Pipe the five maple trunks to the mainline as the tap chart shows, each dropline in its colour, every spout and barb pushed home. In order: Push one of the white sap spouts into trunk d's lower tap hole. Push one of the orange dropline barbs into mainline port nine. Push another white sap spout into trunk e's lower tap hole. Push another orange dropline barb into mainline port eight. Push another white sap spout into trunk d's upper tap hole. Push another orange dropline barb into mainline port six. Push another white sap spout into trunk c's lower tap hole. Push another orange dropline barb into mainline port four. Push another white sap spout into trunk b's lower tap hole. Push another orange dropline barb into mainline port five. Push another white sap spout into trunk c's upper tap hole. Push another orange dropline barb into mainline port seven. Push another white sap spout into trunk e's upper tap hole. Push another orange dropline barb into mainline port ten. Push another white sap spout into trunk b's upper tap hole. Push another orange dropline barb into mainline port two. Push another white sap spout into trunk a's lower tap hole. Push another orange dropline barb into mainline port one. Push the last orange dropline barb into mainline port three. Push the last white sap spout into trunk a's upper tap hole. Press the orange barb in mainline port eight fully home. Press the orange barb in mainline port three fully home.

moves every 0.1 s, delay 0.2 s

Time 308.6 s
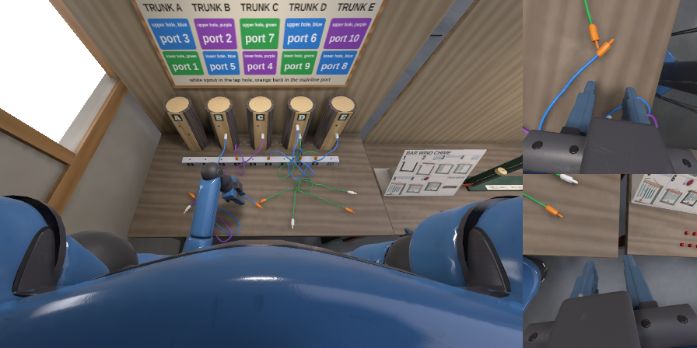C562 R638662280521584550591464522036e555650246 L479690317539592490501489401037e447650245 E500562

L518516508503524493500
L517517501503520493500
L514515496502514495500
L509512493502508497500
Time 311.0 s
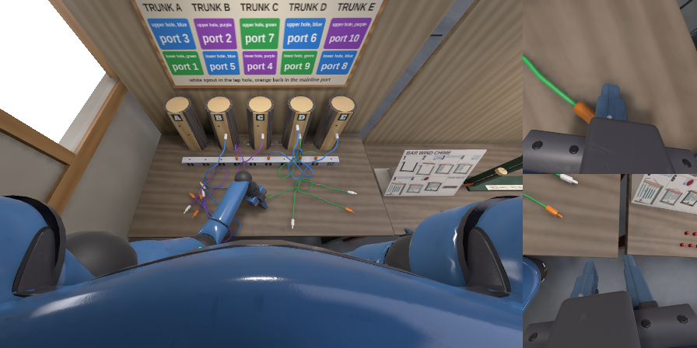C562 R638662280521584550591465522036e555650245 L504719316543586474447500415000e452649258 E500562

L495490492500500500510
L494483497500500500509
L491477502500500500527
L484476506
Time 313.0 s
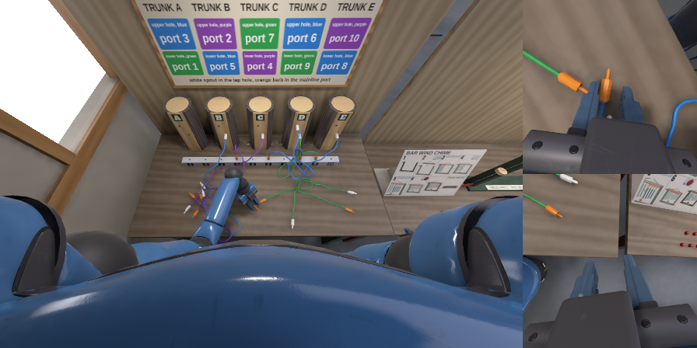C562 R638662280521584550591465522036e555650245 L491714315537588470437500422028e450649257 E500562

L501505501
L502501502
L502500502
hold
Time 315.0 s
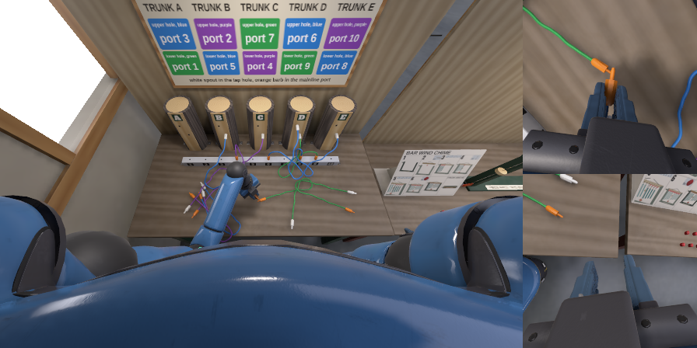C562 R638662280521584550591465522036e555650246 L491696326524597501427518434015e449650251 E500562

L498494530524508512500
L498493529524508514500
L499492529524508514500
L500492530524507515500
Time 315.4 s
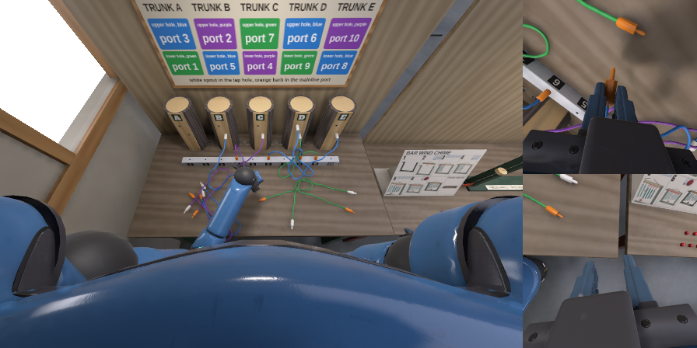C562 R638662280521584550591465522036e555650245 L491693339509593535416525453015e449650248 E500562

L499492530523507516500
L499493530523506517500
L498497530522505516500
L498505527518504514500
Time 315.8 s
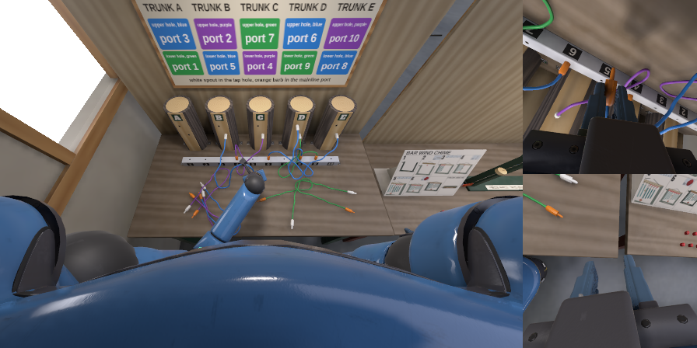C562 R638662280521584550591465522036e555650245 L490690352494576565406517471015e449650248 E500562

L497513524514503511500
L497515518509502507500
L498513511505501504500
L498508505
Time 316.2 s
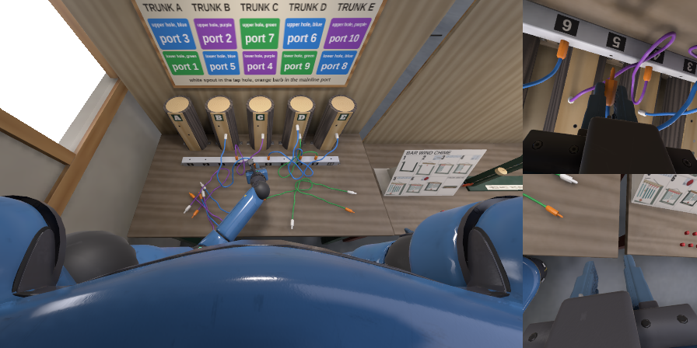C562 R638662280521584550591465522036e555650245 L489691364484553583402503479015e452650251 E500562

hold
hold
hold
L500500500500500501500
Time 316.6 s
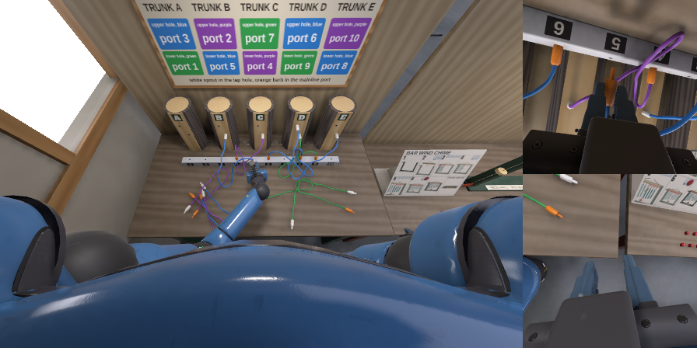C562 R638662280521584550591465522036e555650245 L488695367483549585402500480015e453650253 E500562

hold
hold
hold
hold
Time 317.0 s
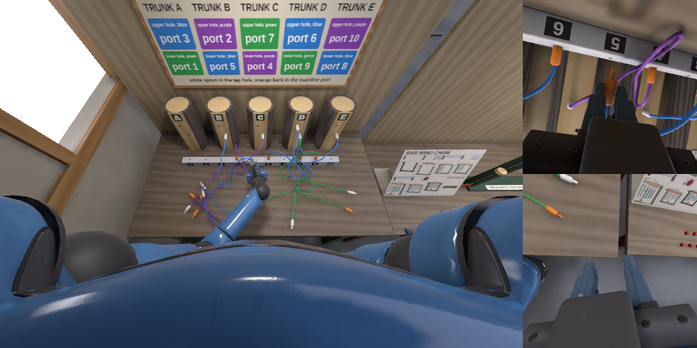C562 R638662280521584550591465522036e555650245 L488695367483549585402500480015e453650253 E500562

hold
hold
hold
hold
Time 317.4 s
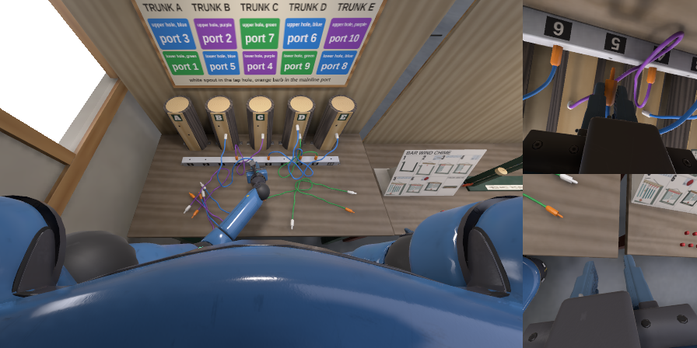C562 R638662280521584550591465522036e555650245 L489695367483549585402500480015e453650253 E500562

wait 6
L498501510
L496502522499500500500
L495502530498500500500
L495503533498500500500
L495506528
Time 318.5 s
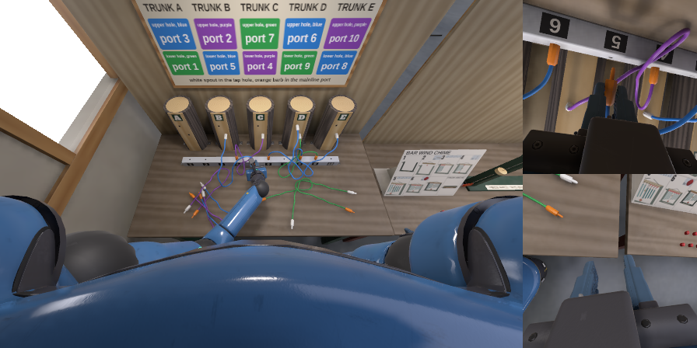C562 R638662280521584550591464522036e555650246 L488695372483549585402500480015e455649257 E500562

L496508519499500500500
L499509509
L500510502
L500511499
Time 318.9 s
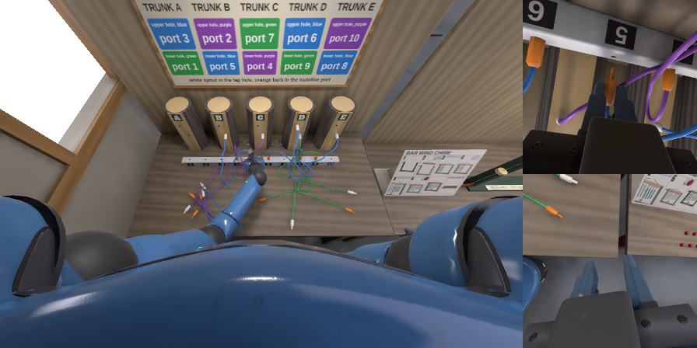C562 R638662280521584550591465522036e555650245 L485698383483551584402499480015e459647266 E500562

L500510500
L500506500
hold
hold
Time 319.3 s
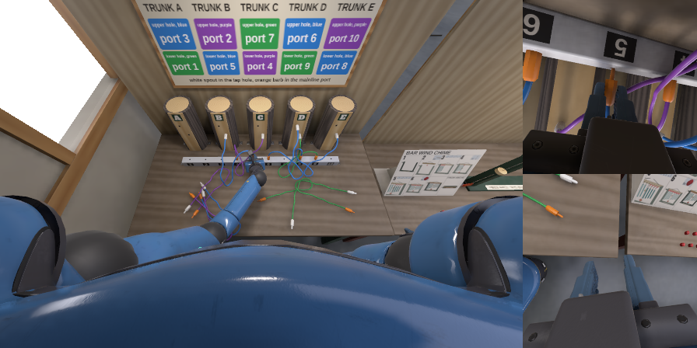C562 R638662280521584550591464522036e555650246 L485702385483551585402500481015e460646269 E500562

hold
L499505499
L499508499
L499510499
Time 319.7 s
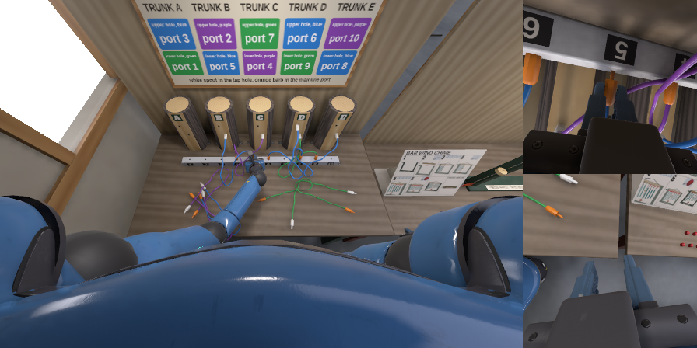C562 R638662280521584550591465522036e555650245 L486703385483551585402500481015e460646268 E500562

L499512499
L499511499
L499512500
L498513500497500499500
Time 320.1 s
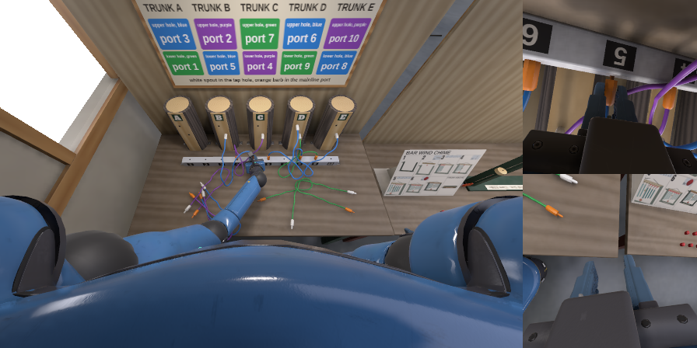C562 R638662281521584550591464522036e555650246 L486704385483550585402499481015e460646270 E500562

L498513501
hold
hold
L499506500
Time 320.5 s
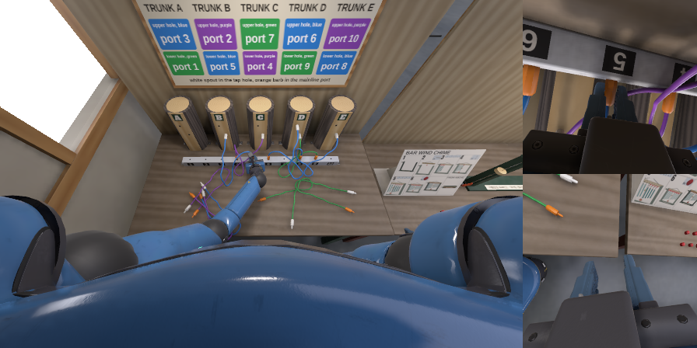C562 R638662281521584550591464522036e555650246 L486706386483550585402500481015e461645271 E500562

L499503499
L499500499
L499498498
hold
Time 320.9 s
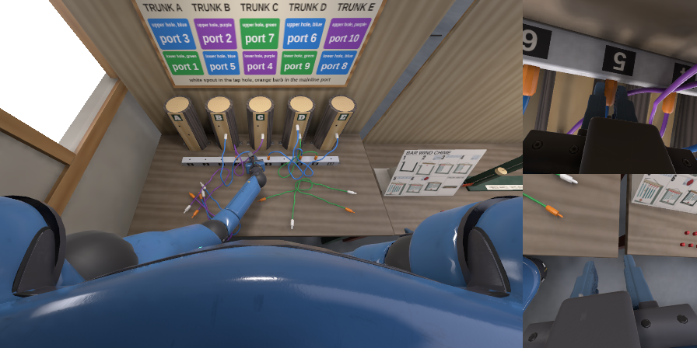C562 R638662280521584550591465522036e555650245 L486706385483551584402500481015e461645270 E500562

L499497498
hold
hold
L500499499500500500500
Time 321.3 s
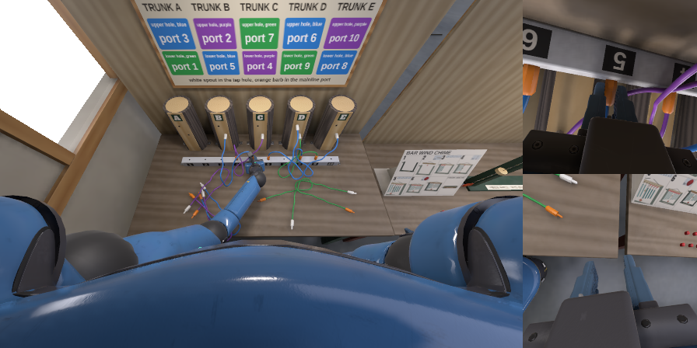C562 R638662280521584550591465522036e555650245 L485706384484552584402500481015e460646269 E500562

hold
hold
hold
L500500500500500500500
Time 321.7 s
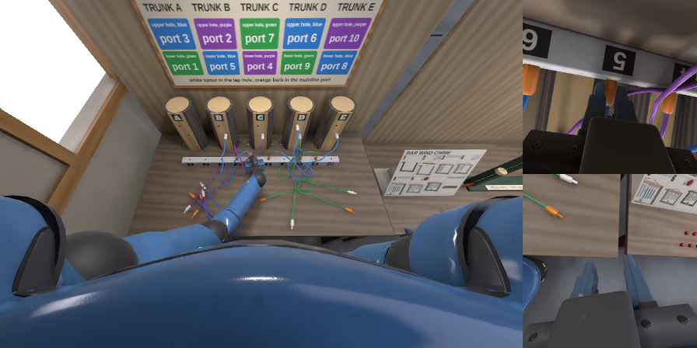C562 R638662280521584550591465522036e555650245 L485706385484552584402500481015e460645270 E500562

hold
hold
hold
L500500500500500500515
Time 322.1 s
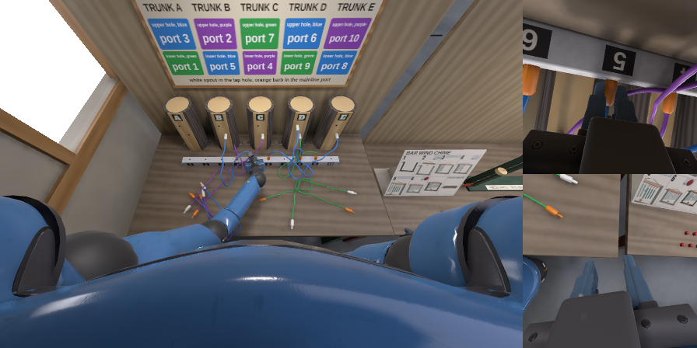C562 R638662280521584550591465522036e555650246 L486706385484551584402500481015e460645270 E500562

hold
hold
hold
hold
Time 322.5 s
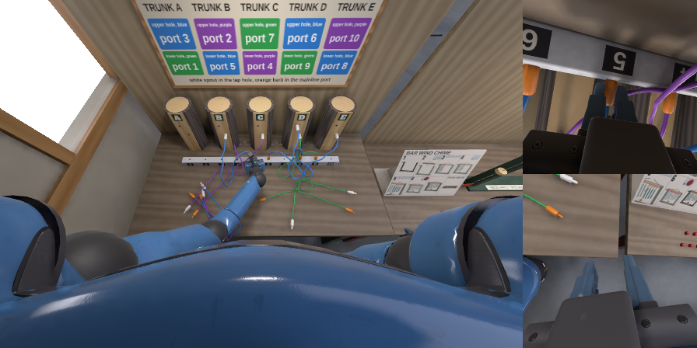C562 R638662280521584550591465522036e555650245 L486706385484551584402500481015e460645270 E500562

hold
L499501500500500500504
R499501502500502501500 L500499493
R499504506499506503500 L501495482499499500503
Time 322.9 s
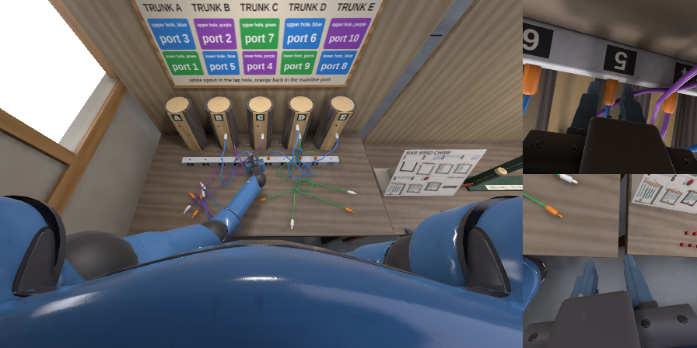C562 R638662280521584550591465522036e555650246 L486705385484551584402500481033e460645270 E500562

R498508511499512506500 L503492473
R496511516499517509500 L506489468
R496513519498521510500 L506483462
R496515521497523510500 L505476457500499498500
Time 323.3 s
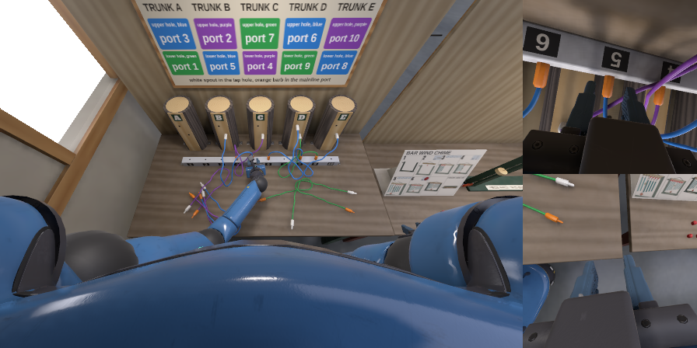C562 R637665284521586546595471510036e554650245 L487703376483552584402500480036e458648263 E500562

R495515522498524509500 L500470455501495494500
R494514523498525508500 L493465455501491488500
R493514523498525507500 L487461456501488484500
R493513523498525506500 L483460457501486482500
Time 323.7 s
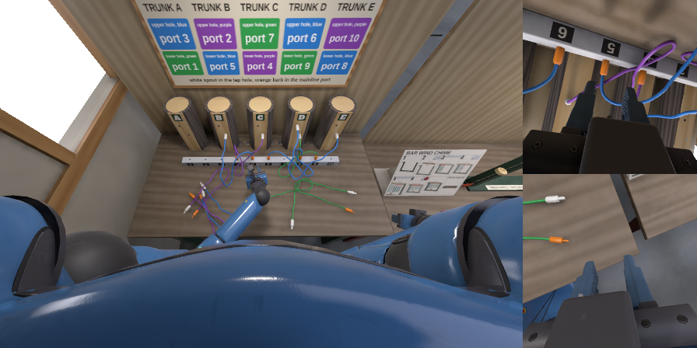C562 R635672294523591535596485476036e553650245 L488692357483552583403507476036e450650248 E500562

R493513523498525505500 L479461457500485481500
R493513523499526503500 L476462458499484480500
R492513524500526502500 L472466461499482480500
R492512524500526501500 L467471465498481480500
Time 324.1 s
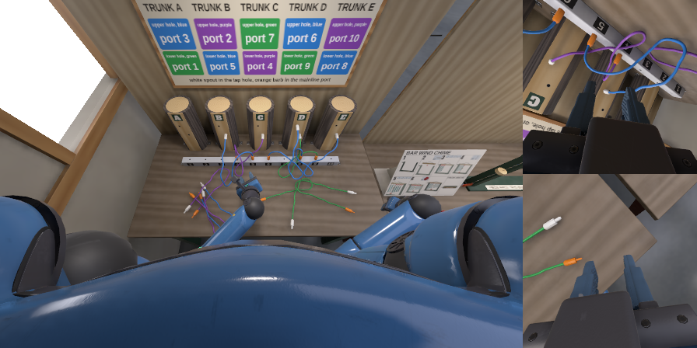C562 R632678304526594522581491442036e556650246 L480675337481557580416532457036e438650234 E500562

R491511524500526500500 L461478470497480481500
R491511524500525498500 L457485475496479482500
R490510524501525497500 L455492480496479483500
R490509525502526496500 L452497484496478484500
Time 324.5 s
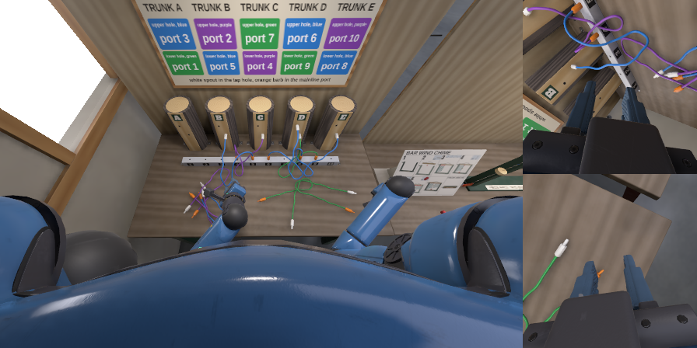C562 R628683315532594509552491415036e558650250 L465663322478566572444552435036e428646224 E500562

R490509524503524495500 L453500494497479485500
R491508522503521495500 L456503505497481486500
R491508520504520495500 L458504511497482487500
R491509520504518495500 L455504513498483488500
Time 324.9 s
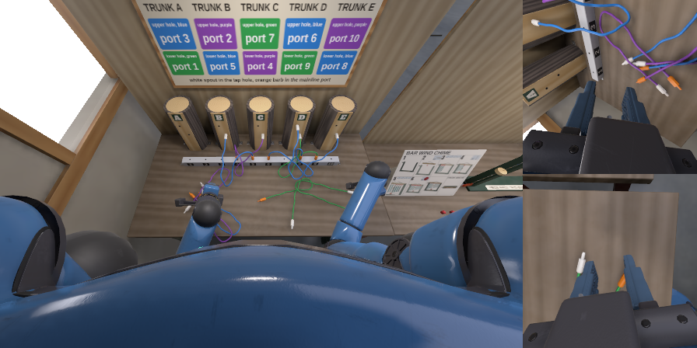C562 R623688325540592498517491402036e561650257 L445662317475576561481557420036e432643211 E500562

R491510519504516494500 L451504512499484488500
R491512518504514495500 L447503508500484488500
R492516515503511497500 L442501503500484489500
R494520511502507498500 L439501499501484489500
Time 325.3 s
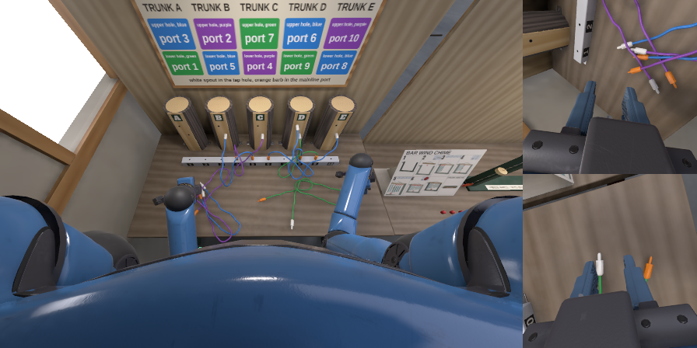C562 R619692333547588492489496401036e562648263 L424664321476582553513556418036e449646216 E500562

R496520509501505498500 L438501493501483489500
R497517507501503499500 L440500477501482489500
R498512506501502499500 L443499462502480488500
R499507502 L449498451504478487500
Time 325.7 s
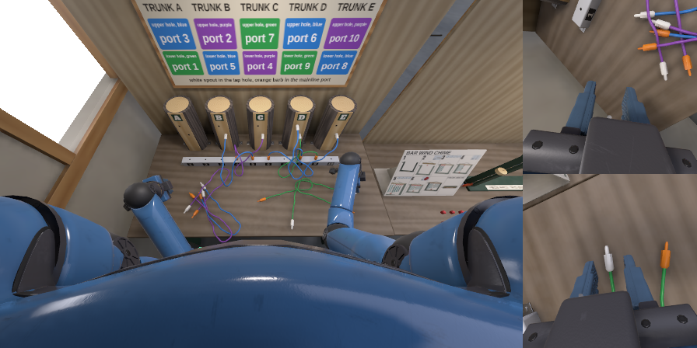C562 R617701338549587488478499402036e562647269 L398665319479585549542553426036e454649232 E500562

L455497445505477487500
L462496445505477487500
L467495448505477488500
L472495455505479490500
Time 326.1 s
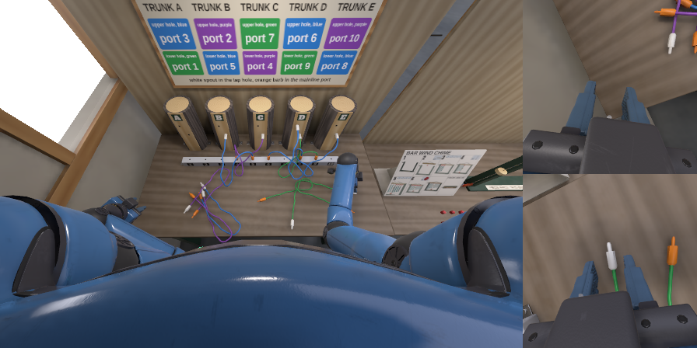C562 R616703340549586488477500403036e563646271 L377664297481585548573546449036e454650240 E500562

L475495464504482493500
L479497474503487495500
L485498484502492497500
L491499492500496499500
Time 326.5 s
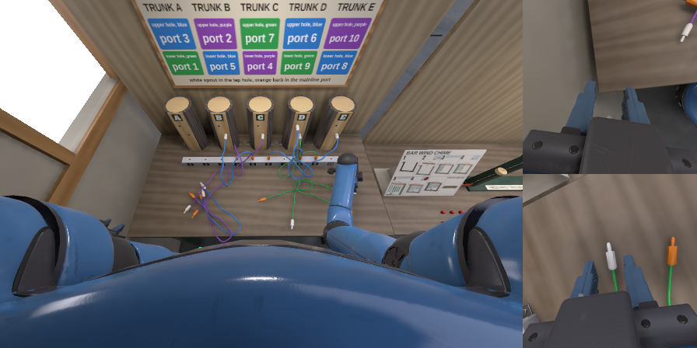C562 R616703339549586488477500403036e563647270 L365661278478584550590538476036e449650243 E500562

L497499497500498499500
hold
hold
R502508500
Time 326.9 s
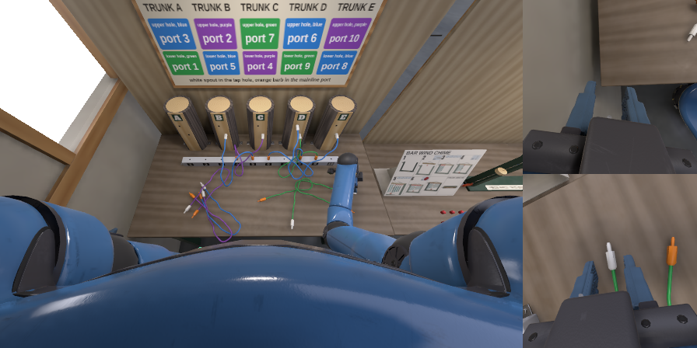C562 R616703339549586488477500403036e563647271 L362661275477584550592536482036e445650244 E500562

R504516500
R505521499500499501500
R504522499
R502520500 L500500500
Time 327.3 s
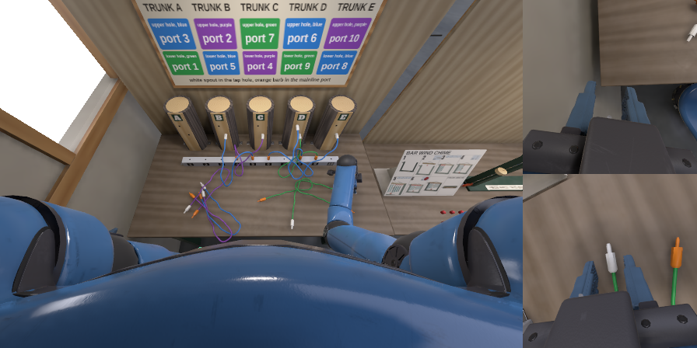C562 R618708339549586488477500403036e563646271 L362661275477584550592536482036e445650243 E500562

R501517500
R500513500
R500510500
hold
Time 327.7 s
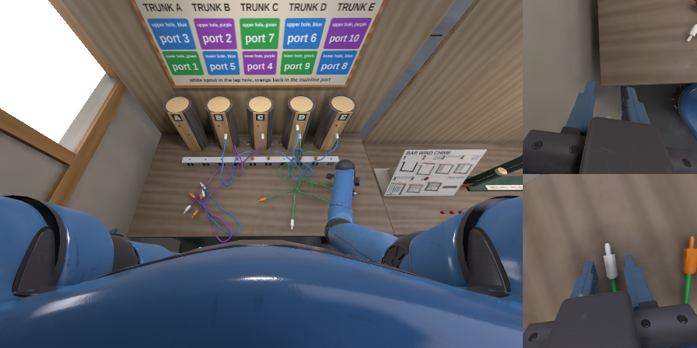C562 R618717339548587489478500402036e564646273 L362661275477584550592536482036e445650243 E500562

R500501500
hold
R500500500500500500464
hold
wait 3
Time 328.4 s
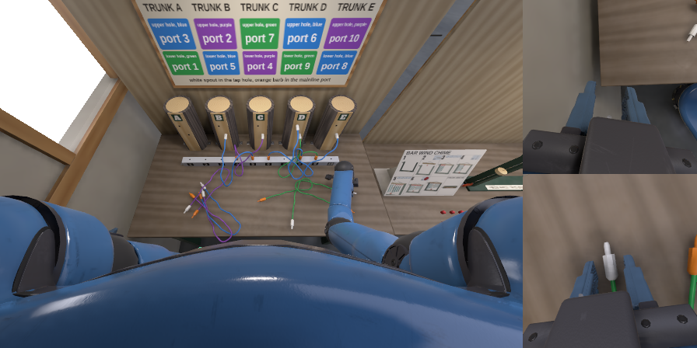C562 R619719339548587489478500402036e564645274 L362661275477584550592536482036e445650243 E500562

hold
hold
hold
R500490499
R499479500500499500500
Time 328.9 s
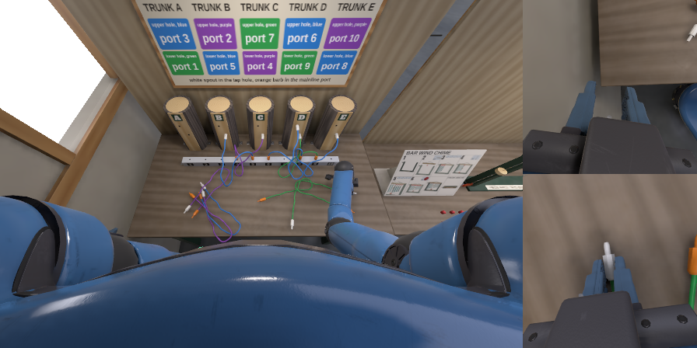C562 R619718339548587489478500402015e564645274 L362661275477584550592536482036e445650243 E500562

R495474503500494501500
R491472505500487502500
R487469508501481502500
R484468511500477502500
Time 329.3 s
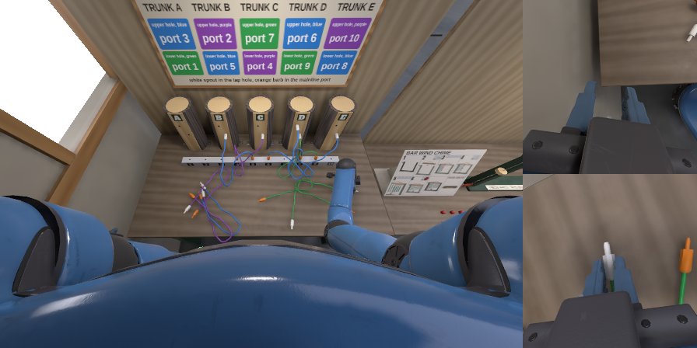C562 R617711340548587491482500402015e563646271 L362661275477584550592536482036e445650243 E500562

R483468512500475501500
R483468512501475500500
R481469511501475500500
R479468510501475501500
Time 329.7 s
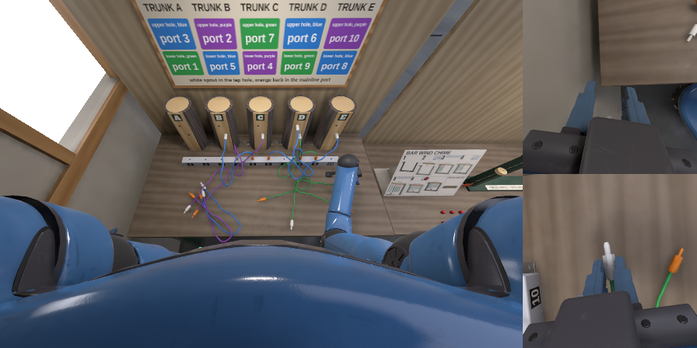C562 R611697344546588507515500401015e560648264 L362661275477584550592536482036e445650244 E500562

R477468509502475503500
R475469506503475506500
R473470505504476508500
R471471503505477509500
